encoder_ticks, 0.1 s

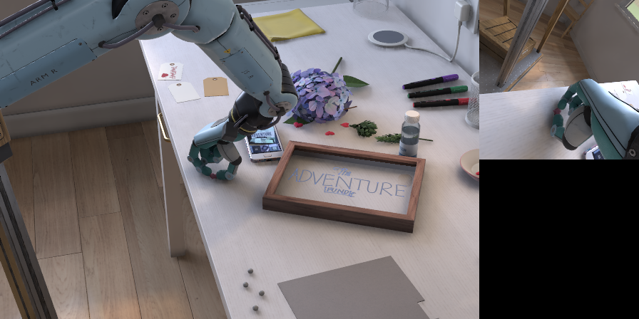R joints -42 60 28 88 8 56 -127, 437 461 -5, 0 0 -100, -100 -5 0, 4, tips 17 34 106, 19 60 107, 6 45 63, -10 42 56, -22 42 51. Torso joints 563. Camera 1141 -563 842, -45 71 -55, 85 52 -2
1575,2732,2369,3053,2136,2686,603,4,17,34,106,19,60,107,6,45,63,-10,42,56,-22,42,51,563

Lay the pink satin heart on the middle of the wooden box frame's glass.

1577,2714,2374,3059,2137,2694,608,0,18,37,104,19,56,106,6,45,62,-10,42,56,-21,41,52,563
